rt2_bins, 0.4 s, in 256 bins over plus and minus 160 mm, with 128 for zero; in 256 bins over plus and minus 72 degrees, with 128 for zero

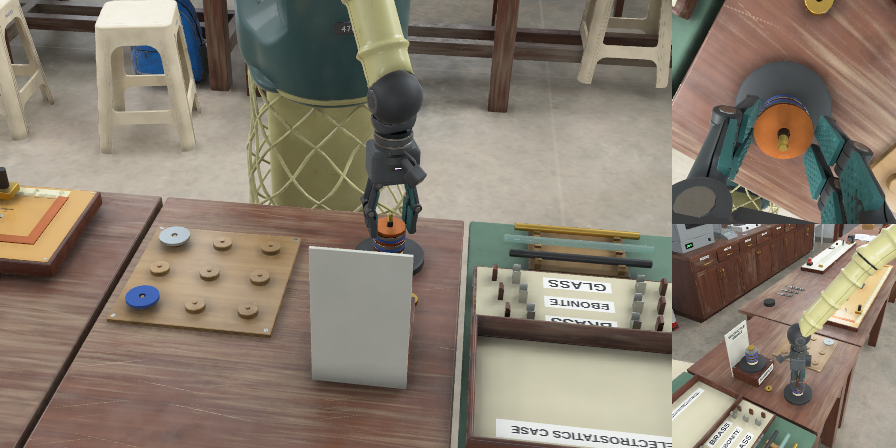R 756 -41 86, 0 0 -100, 0 -100 0, 53. Base. Camera 1991 -374 935, -82 16 -56, 19 98 0

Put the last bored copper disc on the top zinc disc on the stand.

0 127 128 127 128 128 128 90 128 128 128
